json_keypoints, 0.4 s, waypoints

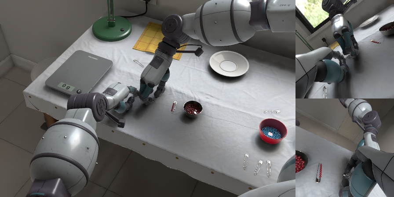R 628 -550 5, 3 13 -99, 27 95 13, 6, tips 24 39 133, 26 77 135, 8 55 93. L 701 -467 -10, 2 -26 -97, -9 96 -26, 0, tips 44 -95 117, 40 -136 150, 8 -50 80. Camera 283 187 877, 30 -61 -73, -89 -45 1
{"right": {"points": [624.6, -565.4, 123.7, 624.6, -562.7, 3.0, 631.7, -537.4, 6.5], "thumb": [23.8, 39.1, 133.4], "index": [26.3, 77.4, 135.2], "middle": [8.1, 54.6, 92.6]}, "left": {"points": [698.2, -435.8, 106.0, 700.3, -457.2, -12.5, 702.1, -476.4, -7.3], "thumb": [44.2, -95.5, 117.4], "index": [39.9, -135.5, 149.8], "middle": [7.5, -49.7, 80.0]}}

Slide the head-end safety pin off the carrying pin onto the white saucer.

{"right": {"points": [625.9, -566.6, 120.1, 625.4, -563.9, -0.6, 632.7, -537.9, 3.0], "thumb": [23.4, 38.8, 133.4], "index": [26.1, 77.0, 135.0], "middle": [8.5, 54.0, 92.3]}, "left": {"points": [699.4, -442.2, 96.7, 701.7, -457.3, -22.7, 703.6, -476.8, -18.6], "thumb": [44.6, -95.6, 117.3], "index": [38.0, -126.5, 152.8], "middle": [7.5, -49.7, 79.9]}}
